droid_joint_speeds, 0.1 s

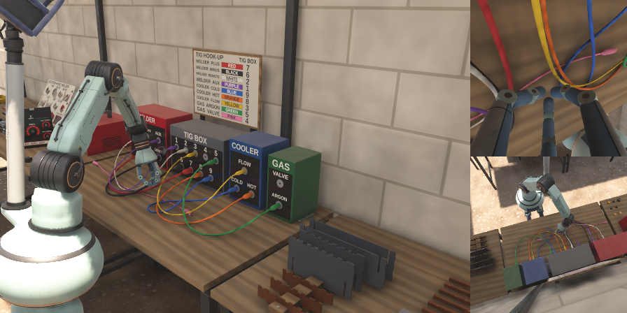R joints -32 36 97 152 -53 5, 435 192 72, 2 -34 -94, -70 -68 23, 9, tips 0 -14 144, 10 6 143, -10 6 143. Torso joints 276. Base. Camera -507 -1253 782, 66 67 -33, 71 -70 1

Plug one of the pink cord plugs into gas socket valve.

[0.00, 0.28, -0.21, -0.03, 0.05, 0.04, 1.00, 0.000, 0.000, 0.000, -0.010, -0.001, 0.003, 0.000, 0.000, 0.000, 0.000, 0.000, 0.000, 0.00]
